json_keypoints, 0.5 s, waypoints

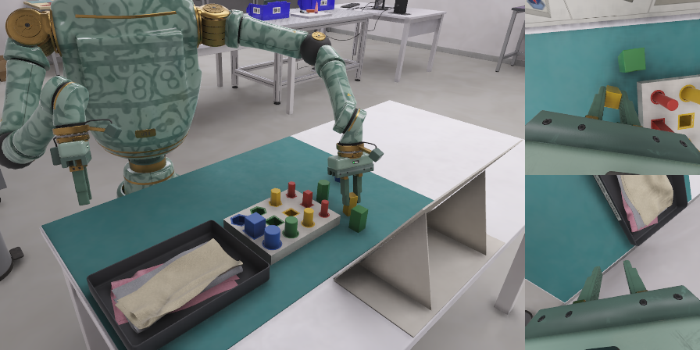R 496 -158 906, 34 0 -94, 94 0 34, 39. L 554 478 801, 26 1 -97, 4 -100 0, 23. Base. Camera 1296 -50 1367, -82 30 -49, 34 94 1
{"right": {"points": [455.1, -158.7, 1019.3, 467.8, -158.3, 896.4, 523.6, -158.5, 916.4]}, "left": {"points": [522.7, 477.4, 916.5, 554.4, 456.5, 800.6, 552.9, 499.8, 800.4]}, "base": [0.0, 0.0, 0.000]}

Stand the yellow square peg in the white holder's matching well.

{"right": {"points": [455.0, -158.7, 1019.4, 467.7, -158.3, 896.4, 523.4, -158.5, 916.5]}, "left": {"points": [521.7, 468.0, 954.5, 553.0, 459.0, 838.6, 552.0, 479.0, 838.5]}, "base": [0.0, 0.1, 0.000]}
